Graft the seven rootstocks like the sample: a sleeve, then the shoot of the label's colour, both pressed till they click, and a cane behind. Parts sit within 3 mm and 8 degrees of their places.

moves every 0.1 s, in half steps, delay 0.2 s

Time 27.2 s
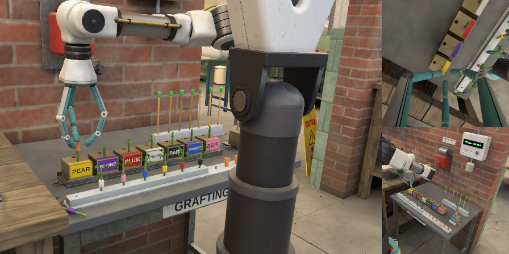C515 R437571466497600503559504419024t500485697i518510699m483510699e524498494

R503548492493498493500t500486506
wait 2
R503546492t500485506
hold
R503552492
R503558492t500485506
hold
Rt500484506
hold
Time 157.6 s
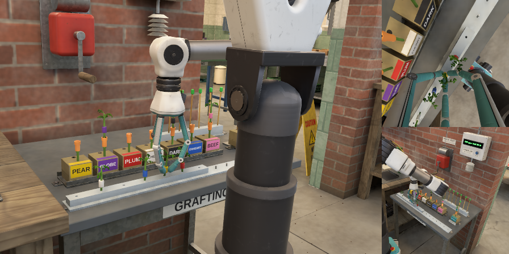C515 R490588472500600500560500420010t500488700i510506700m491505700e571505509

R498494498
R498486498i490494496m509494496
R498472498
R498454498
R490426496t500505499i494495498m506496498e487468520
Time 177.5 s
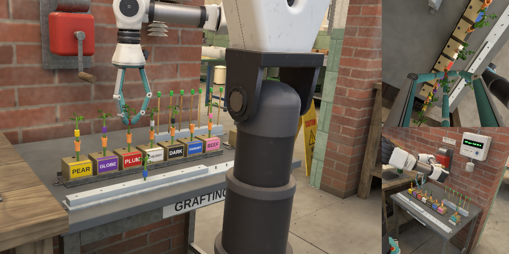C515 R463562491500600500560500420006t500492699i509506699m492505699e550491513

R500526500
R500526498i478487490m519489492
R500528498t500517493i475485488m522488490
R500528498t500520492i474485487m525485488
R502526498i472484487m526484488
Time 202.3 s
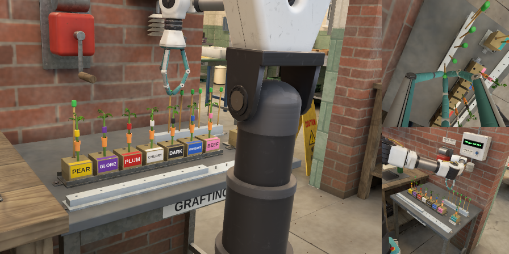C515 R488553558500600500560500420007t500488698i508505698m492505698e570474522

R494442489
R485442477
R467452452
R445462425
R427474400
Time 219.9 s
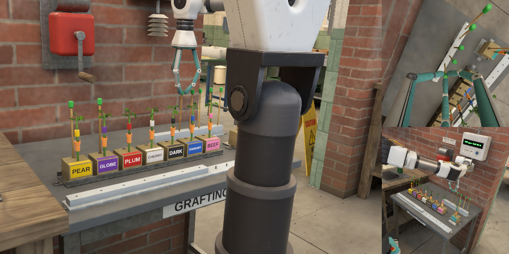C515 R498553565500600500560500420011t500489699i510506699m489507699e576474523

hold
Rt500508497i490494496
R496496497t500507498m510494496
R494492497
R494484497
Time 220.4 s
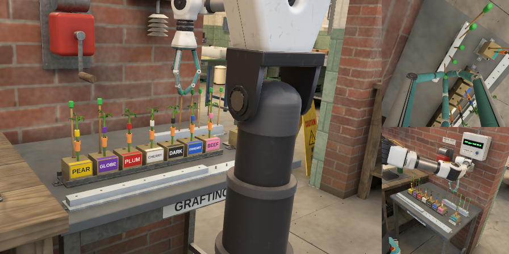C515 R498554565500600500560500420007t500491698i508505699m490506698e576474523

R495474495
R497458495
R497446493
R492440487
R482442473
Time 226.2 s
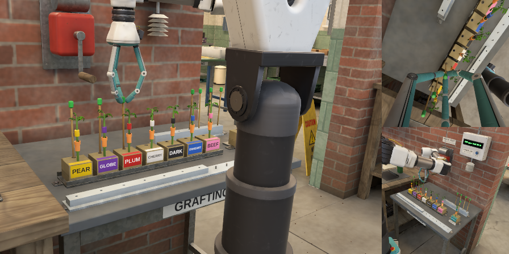C515 R459549498500600500560500420010t500489700i509505699m489506699e546478516

R501492496t500493500i505503500m495503500
R500478498t500492500i507504501m494504501
R500464500m495503501
R507454509t500497500
R517456523
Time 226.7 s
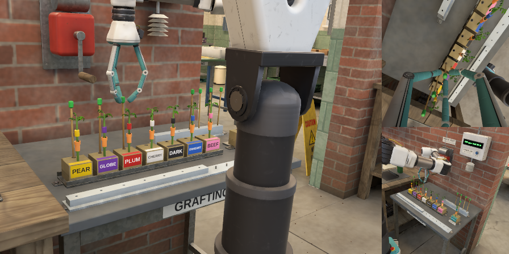C515 R459548497500600500560500420025t500481700i516509699m483510699e546478516

R536466552t500499500
R554480581
R569492604
R577500617
R580504622
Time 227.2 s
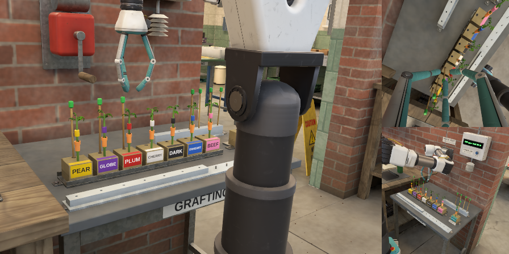C515 R464542506500600500560500420029t500479700i518510700m482511700e551474519

R582504622
R582504622
R582506622
R582506624
R580506624
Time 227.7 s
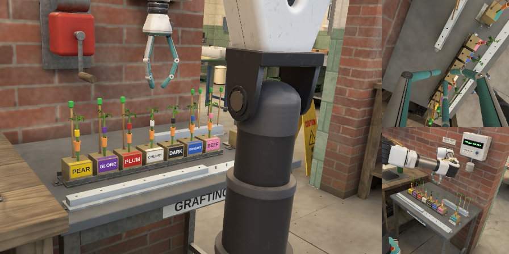C515 R480543530500600500560500420029t500479700i518510700m482511700e567472522

R580506622
R580506622
R581506618
R576506611
R564510595
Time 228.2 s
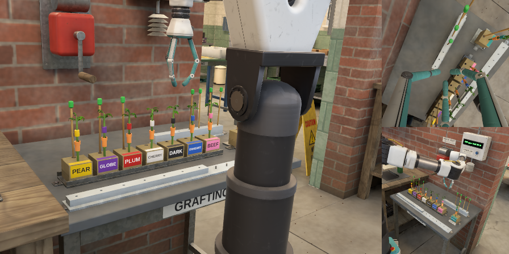C515 R494544552500600499560500420029t500479700i518510700m482511700e578471523

R549514572
R531520545
R517522523
R507518507
hold
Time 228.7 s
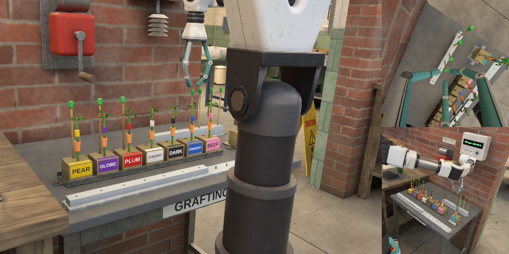C515 R506547571500600499560500420029t500479700i518510700m482511700e582470523

hold
hold
hold
R498510498t500506500i495497500m505497500
R498522498t500511500i491495500m510494500
R498526498t500503499i495497499m505497499
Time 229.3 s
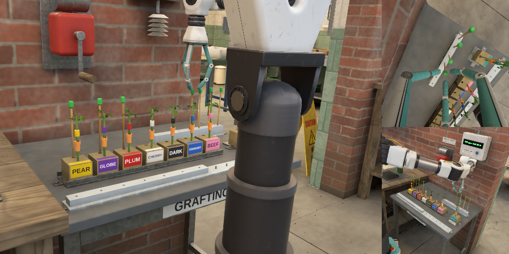C515 R507549572500600500560500420029t500479700i518510700m482511700e582471523

R500520498t500508497i489494496m510494496
R501510496t500504500i497499500m502499500
Rt500503500i497498500m503498500
Rt500505499i493495498m508495498
Rt500507497i489493495m512492495
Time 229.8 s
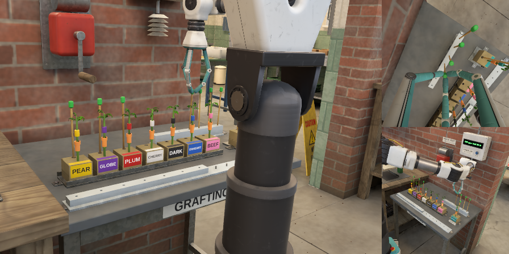C515 R507553572500600500560500420009t500488699i509506699m491506699e581473523

R498500498m511493495
R496498497
Ri491495496m510494496
R494494497
R494486497
R494476497
R494460497
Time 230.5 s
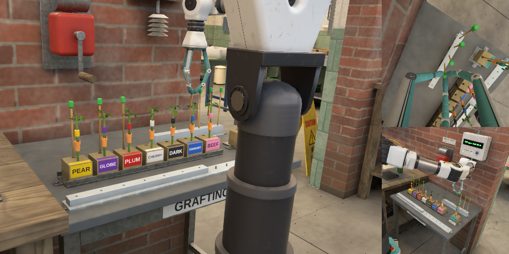C515 R507553572500600500560500420007t500488699i508505698m492505698e581473523

R495446495
R494440489
R487442478
R471452453
R451460424
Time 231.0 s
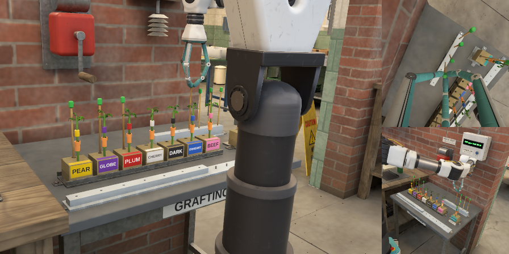C515 R506547572500600500560500420007t500488699i508504698m492505699e581470523

R435470399
R423478383
R420484376
R418486374
R418486374
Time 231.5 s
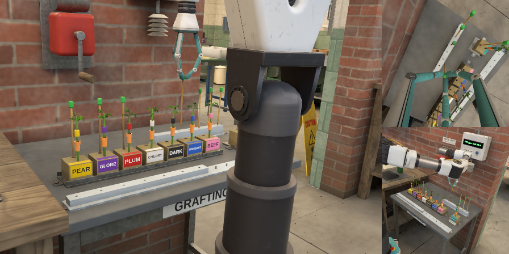C515 R498540561500600500560500420007t500488699i508504698m492505699e579468524

R419486372
R418486374
R420488376
R426490387
R436494401
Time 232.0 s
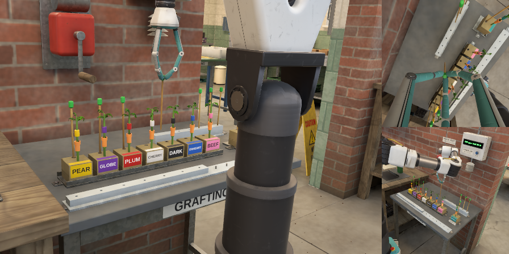C515 R481537534500600500560500420007t500488699i508504698m492505699e569469523

R453500424
R468506446
R483506469
hold
hold
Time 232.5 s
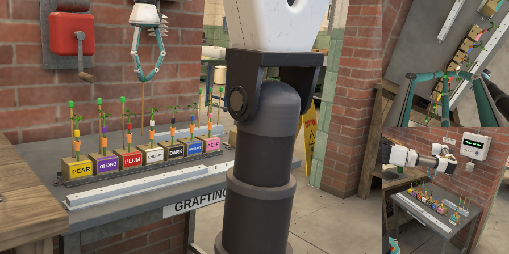C515 R469537517500600500560500420007t500488699i508504698m492505699e558471521

R499500496
hold
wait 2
R503498492
R506498489
R513498480
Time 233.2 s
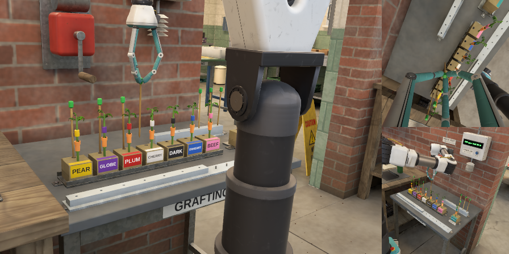C515 R468538515500600500560500420007t500488699i508504698m492505699e557471521

R520500473
R526502466
R528506462
R523510469
R516514478
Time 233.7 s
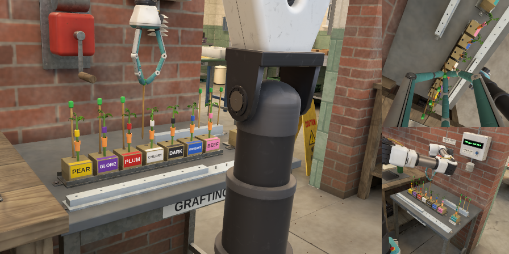C515 R472538511500600500560500420007t500488699i508504698m492505699e559472521

R508520489i491496496m510493495
R503522492
hold
R501508496
hold
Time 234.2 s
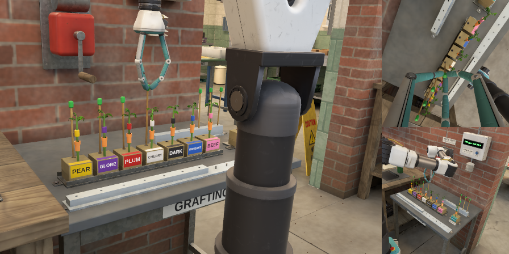C515 R474542508500600500560500420007t500489699i508505698m492505698e562474521

R498500498
hold
hold
R497512493i492496497m509494496
R498526490t500505498i494497498m507495497
R496534487t500504499i495498499m506496498
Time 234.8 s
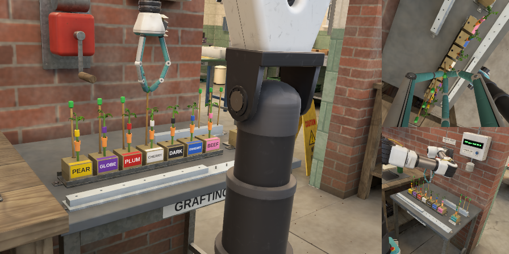C515 R474542508500600500560500420007t500489699i508505698m492505698e562475521

R496532489m505496498
R497524493t500503499i496498498
R499516496i496498498
Rm505497498
Rt500503499i497499499
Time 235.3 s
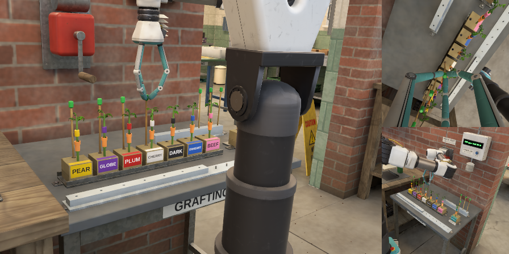C515 R474548507500600500560500420008t500488699i508505699m491505699e561477520

Rm504497498
R500502498
hold
Rt500502500
Ri498499500m503498499
R500502498t500501500i499500500m501499500
Rt500500499i501500500m499500500
Rt500499499m498501500
Rt500498500i502501500m498501500
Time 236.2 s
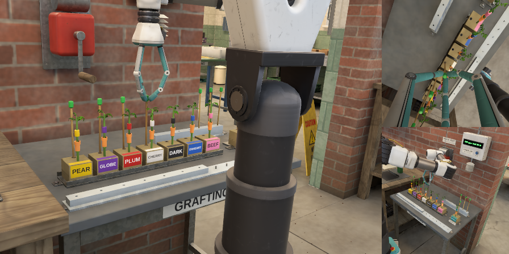C515 R474549507500600500560500420009t500488699i508506699m491505698e562478520

R499496496t500497500i502501500m498502500
R499492496t500494500i506504500m494503500
R499478496t500494501i507504501m494504501
R500462500i506503501m494503501
R508454511t500498501
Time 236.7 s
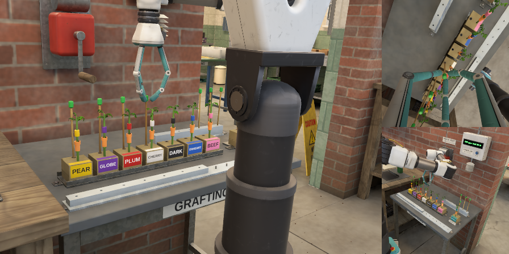C515 R474549507500600500560500420020t500482698i513509699m486508698e562478520

R517456531i502500500
R537468562
R552482593
R567494616
R573500629
